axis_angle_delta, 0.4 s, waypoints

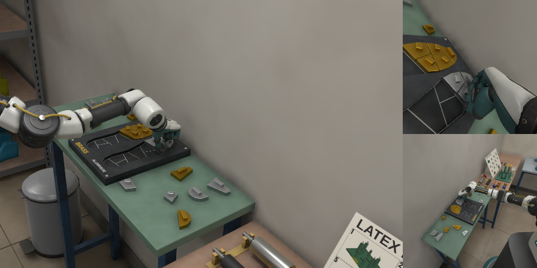R 474 -648 36, 10 0 -100, 99 -6 10, 3, tips 17 32 107, 18 56 109, 7 45 63, -10 43 56, -22 42 51. Base. Camera -681 -1198 829, 81 29 -50, 37 -92 7

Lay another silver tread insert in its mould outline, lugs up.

position: 0.1 -0.2 -0.2; rotation: 0.35 -0.94 0.04 1.1; gripper: 0.0; thumb: -0.1 0.3 -0.3; index: 0.1 -0.7 -0.4; middle: 0.0 -0.1 0.0; ring: 0.0 0.0 0.0; little: 0.0 0.0 0.0
base: 0.0 0.0 0.0
